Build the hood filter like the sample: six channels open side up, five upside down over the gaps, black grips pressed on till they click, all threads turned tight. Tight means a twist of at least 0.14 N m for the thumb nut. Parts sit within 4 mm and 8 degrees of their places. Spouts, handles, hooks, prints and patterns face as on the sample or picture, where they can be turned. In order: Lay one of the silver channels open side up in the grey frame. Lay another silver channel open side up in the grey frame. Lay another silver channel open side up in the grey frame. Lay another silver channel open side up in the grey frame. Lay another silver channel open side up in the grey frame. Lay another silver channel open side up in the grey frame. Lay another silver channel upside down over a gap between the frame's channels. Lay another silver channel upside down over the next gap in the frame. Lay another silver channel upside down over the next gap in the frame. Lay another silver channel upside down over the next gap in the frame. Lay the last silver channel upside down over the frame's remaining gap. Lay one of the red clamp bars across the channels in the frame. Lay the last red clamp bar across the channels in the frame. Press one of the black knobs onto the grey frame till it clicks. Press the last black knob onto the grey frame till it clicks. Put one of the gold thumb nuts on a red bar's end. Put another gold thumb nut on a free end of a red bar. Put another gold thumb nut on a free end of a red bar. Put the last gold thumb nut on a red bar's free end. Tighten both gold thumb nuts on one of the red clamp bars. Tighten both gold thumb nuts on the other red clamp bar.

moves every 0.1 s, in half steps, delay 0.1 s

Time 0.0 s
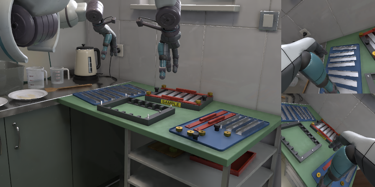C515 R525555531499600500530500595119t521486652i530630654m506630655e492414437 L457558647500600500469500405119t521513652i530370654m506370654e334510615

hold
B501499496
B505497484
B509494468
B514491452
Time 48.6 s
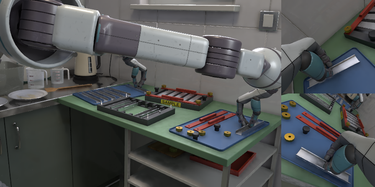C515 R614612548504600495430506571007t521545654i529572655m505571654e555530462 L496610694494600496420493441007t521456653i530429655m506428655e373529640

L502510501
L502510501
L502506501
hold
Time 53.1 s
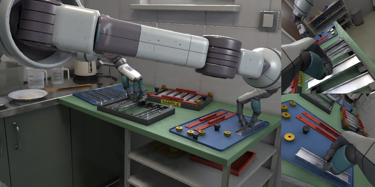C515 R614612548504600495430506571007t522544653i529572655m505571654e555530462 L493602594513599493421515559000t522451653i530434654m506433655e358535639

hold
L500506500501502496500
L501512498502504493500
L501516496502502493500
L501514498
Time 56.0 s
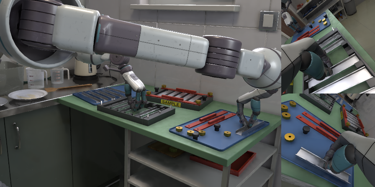C515 R614612548504600495430506571000t522549653i530566654m506567654e555530462 L493612593498600504421496561002t521453653i530431655m506430655e369534640

Lt500503500
R500488500 L500490500
R500468500 L500472500t501502500
R498440501 L499446504500498500500t501500500
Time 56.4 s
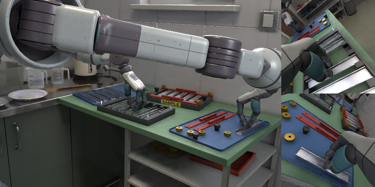C515 R614612548504600495430506571000t522549653i530566654m506567654e555530462 L493612593498600504421496561007t521456653i530429655m506428655e369534640

R496418501 L496426509500494500500
R475414509502498501500e507456467 L494422522500488500500t500499500e479458508
R443428520503498503500 L489434543500478500500
R413454531503498503500 L486456560499468502500
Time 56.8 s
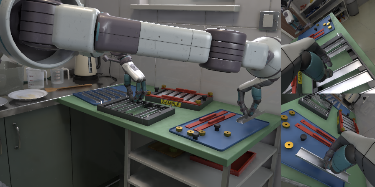C515 R613597548504600496429506571000t522549653i530566654m506567654e557523457 L493599595498600504418496558007t522456653i530429655m506428655e367528641

R394480538504498505500 L483478567499462502500
R387496542505496505500e502498462 L484490571498462501500
R383502543506496507500e500500469 L484498571500462500500
R383500543505496505500e500500477 L483500573500460500500
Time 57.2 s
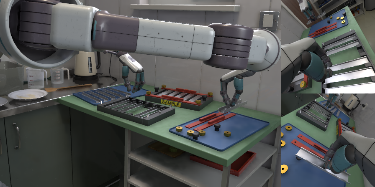C515 R593591555502600498428503569000t522549653i530566654m506567654e557520447 L490593607497600502407496537007t522456653i530429655m506428655e358524641

R383502541506496507500e498508486 L483500571501460502500i499499500
R385502541506496507500e498508492 L483500571501460502500
R385502542506496507500e499504498 L483500571502462501500
R385504542505496505500e501504502 L483504571500462500500
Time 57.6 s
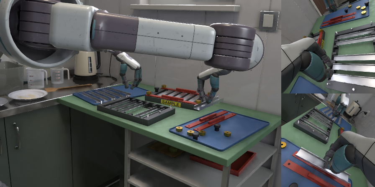C515 R570591563499600502426499567000t522549653i530566654m506567654e557520444 L486592622495600501401495510007t522456653i530428655m506428655e351522641

R383502543505496505500e500508508 L483500573500462500500
R385498542505496505500e499506513 L483496573500460500500
R383502543506496507500e499506519 L483498571502460501500
R385502542 L483502571501462502500
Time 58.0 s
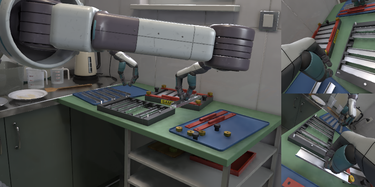C515 R546591572497600505425495565000t522549653i530566654m506567654e557521446 L482592636495600499402495482007t522456653i529428655m506428655e346522641

R385502542505496505500 L485500573500462500500
R385502542505496505500e498510532 L484502571500462500500
R383502541505496505500e498506538 L483502571502460501500
R385500541505496505500e497504542 L482504569501460502500
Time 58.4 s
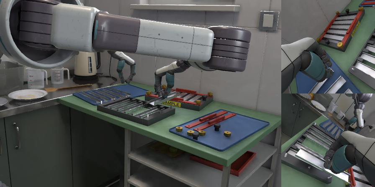C515 R523592580494600508423490563000t522549653i530566654m506567654e557523452 L479593651495600497410494457007t522456653i529428655m506428655e344522640

R387502540505496505500e496504551 L484510569501462502500
R408514534505498505500 L485524564500466500500
R438536524503498503500 L487542558502470499500e508512500
R470548511 L490550540502478501500e508514500
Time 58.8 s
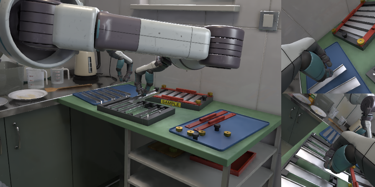C515 R500592588491599511422487561000t522549653i530566654m506567654e556523462 L476594665495600495425493435007t522456653i529428655m506428655e344523640

R491546505 L497544519502488501500e508512500
R500532500 L501530504
R502514499 L499514498
R499504498 L499504498
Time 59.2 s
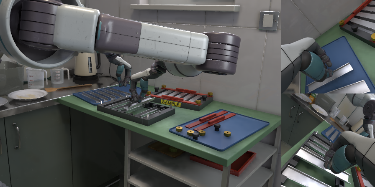C515 R497601590490599511422485561000t522549653i530566654m506567654e555528464 L474603670495600495432493427007t522456653i529428655m506428655e346525640

hold
hold
R500506500 L501516498
R501512502499500498500 L501530498
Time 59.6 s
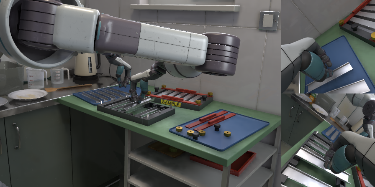C515 R497601589490599511422485561000t522549653i530566654m506567654e555528464 L474604670495600496432494427007t522456653i529428655m506428655e346526640

R501516502 L501536498498500501500
R498514501 L502530501
R497510497 L500524500
R497506497 L500518500
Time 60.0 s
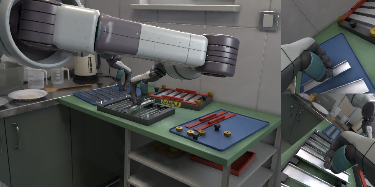C515 R497604590491599511422486561000t522549653i530566654m506567654e555530465 L475610670495600495432493427007t522456653i529428655m506428655e347528640

R499506498497500503500
R502508499495500505500 L500502500
R506508500
R506508500498500499500
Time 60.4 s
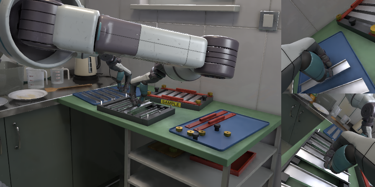C515 R496605589489599509422486561000t522549653i530566654m506567654e554531465 L475612670495600495432493427007t522456653i529428655m506428655e347529640

R500510500493500491500
R493514504487500485500e499466540
R490518507481500478500e497454557
R490516509481500476500e493452564
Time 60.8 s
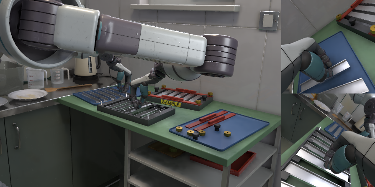C515 R497608589494600505422492562000t522549653i530566654m506567654e554529469 L475612670495600495432493427007t522456653i529428655m506428655e347529640

R493510506487500483500
hold
R501502498
hold
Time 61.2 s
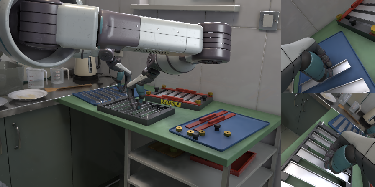C515 R496610590505600496422507562000t522549653i530566654m506567654e553522477 L474612670495600495432493427007t522456653i529428655m506428655e347529640

hold
hold
Re499512498
Re498534492
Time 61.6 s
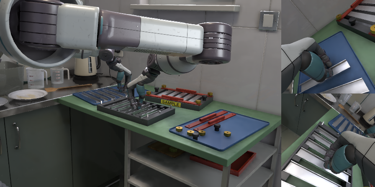C515 R496610590505600496422507562000t522549653i530566654m506567654e553522477 L475612670495600495432493427007t522456653i529428655m506428655e347529640

Re496554487
Re493562483
Re490562486
R498502501e489560489
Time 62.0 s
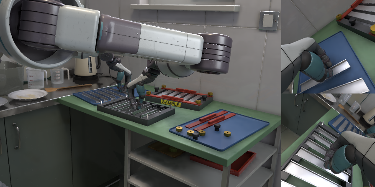C515 R496610590505600496422506562000t522549653i530566654m506567654e553531475 L475612670495600495432493427007t522456653i529428655m506428655e347529640

Re487560489
Re485562492
Re483562492
Re479562493
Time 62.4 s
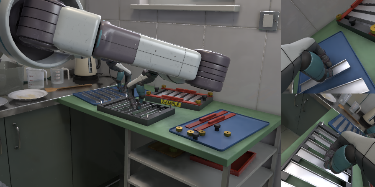C515 R496610590505600496422506562000t522549653i530566654m506567654e550543472 L475612670495600495432493427007t522456653i529428655m506428655e347529640

Re480552495
hold
R499502498
hold
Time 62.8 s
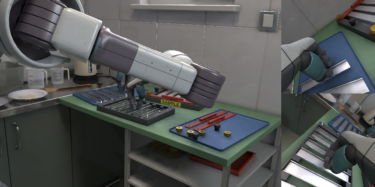C515 R496610590505600496422506562000t522549653i530566654m506567654e547553471 L475612670495600495432493427007t522456653i529428655m506428655e347529640

hold
hold
R500502500498500501500t501508498i499495498m500497499 Lt499498500i500504500m500504499
Rt500499500i500499500m500499500 Lt499496500i500505500m500506499
Ri500501500m500501500 Li500506500
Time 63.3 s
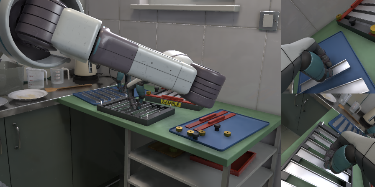C515 R496610590505600496422507562000t522549653i530567654m506567654e547553471 L475612670495600495432493427005t522455653i529430655m506430655e347529640

Lt500496500i500505500m500505500
Rt500500499i500501500m500502500 Lt500498499i500502499m500500499
Rt500499500i500501500m500503501 Lt501492497i500505497m500502498
Rt500498500i500502500m500504501 Lt502485495i500509496m500503498
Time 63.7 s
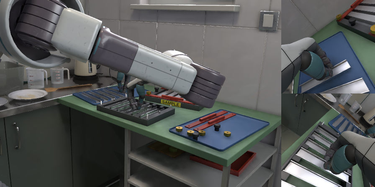C515 R496610590505600496422507562000t522547653i530568654m506567653e547553471 L475612670495600495432493427000t521453653i529434655m506433654e347529640

Lt502484494i500510496m500505498
R500490500m500505501 L500492500t502485495
R500470500 L500476500i499511496m500506498
R501442502500502500500t500501500 L500458500
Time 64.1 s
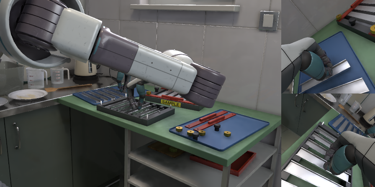C515 R496609590505600495422507562005t521545653i530570654m506571654e547553471 L475611670495600495432493427000t521451652i530434654m506433654e347529640

R500418500499504504500t500500501i500501500 L499444498
R504404499495510512500t500499500m500499500 L501436496498500499500e493470504
R510400497491520519500t500499500 L504430491495498497500
R511402495488526524500e513468488 L506426486490496494500
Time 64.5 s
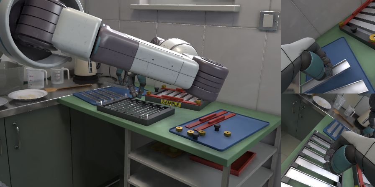C515 R496592589500600494424504565006t521545653i530571654m506572654e549548471 L475600669496600494432493427000t521452652i529435654m506434654e346525640

R513402494489528528500i499501500e512468484 L508426477483494492500
R513402494489530528500e512470482 L510426468478492489500
R513404494487530529500m500501500e510476483 L512428461476490488500
R511404495488530530500e510476483 L514426461473490487500
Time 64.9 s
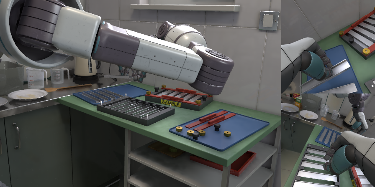C515 R498572588480597488439497579006t521545653i530572654m506571654e551541468 L477585663503598483435489425000t521452652i529435654m506434654e343520640

R511404495490530530500e509474481 L513428459471490487500
R512416492489530528500 L513428459471490487500
R512432492489528528500 L513426459473490487500
R512462490488528530500 L513428459473490487500
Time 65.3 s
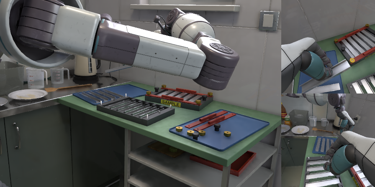C515 R499554587459590487458494590007t521545653i529572654m506572654e553536464 L480570654514593466439480423000t521452652i529435654m506434654e341517640

R512486492488530530500 L513428459473488487500
R512502492487530529500 L515430456471488487500e494486500
R512506490489528528500 L515430456471490487500
R512504490489528528500 L513436459473490487500
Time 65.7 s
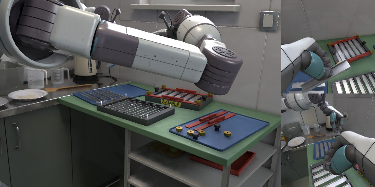C515 R501550585437577490480496598007t521545653i529572654m506572654e554539456 L484553644527582449444470423000t521452652i529435654m506434654e339515640

R510504491489530528500e499510452 L513446459473490487500
R509506489489530528500e499508451 L513462457473490487500
R509506489489530528500e498508449 L513474457473490487500
R509506489489530528500 L513486457471490487500
